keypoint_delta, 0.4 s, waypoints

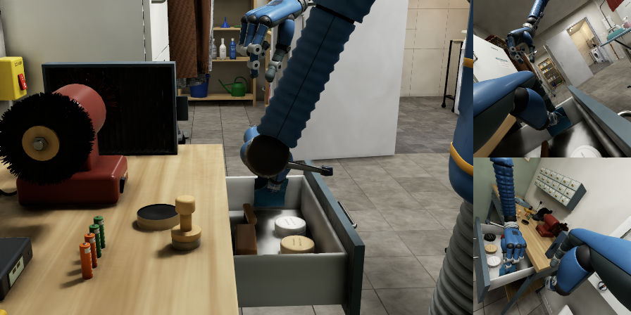R 70 184 1412, -19 97 -18, -71 -26 -66, 18, tips 26 44 198, 28 106 200, 11 70 119, -19 65 106. L 90 426 1223, 1 82 57, 0 57 -82, 0, tips 26 -60 199, 30 -87 201, 11 -72 101, -19 -69 90. Camera 1241, 0 29 96, 100 0 0

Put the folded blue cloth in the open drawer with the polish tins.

R500500500503501502497499496t500500500i500500500m500500500r500500500 L501529495496508486496505494t501486496i502516495m500500500r500501500
